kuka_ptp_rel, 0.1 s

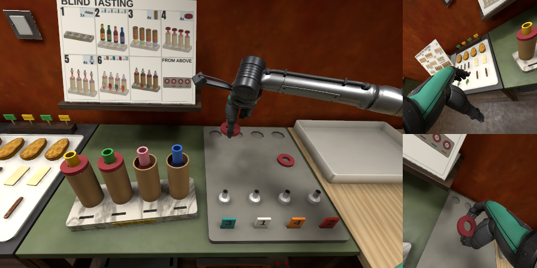R joints 98 66 -93 112 54 -81 82, 529 -298 195, 1 2 -100, 85 -53 0, 51, tips 15 14 124, 24 80 125, 6 80 125, -10 42 57, -22 41 51. L joints 79 99 -66 126 77 -62 32, 431 369 242, 0 0 -100, -100 0 0, 96, tips 15 12 123, 21 -106 124, 4 -106 125, -13 -107 122, -28 -104 102. Torso joints 272. Base. Head -22 33. Camera 125 -33 538, 72 -31 -62, -37 -93 4

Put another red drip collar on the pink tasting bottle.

R: PTP_REL {A1 1.29, A2 -2.45, A3 0.25, A4 0.66, A5 1.34, A6 -1.52, A7 0.43}
R: GRIP(36.3)
L: PTP_REL {A1 -0.04, A2 -0.02, A3 -0.05, A4 -0.04, A5 -0.04, A6 0.06, A7 -0.01}
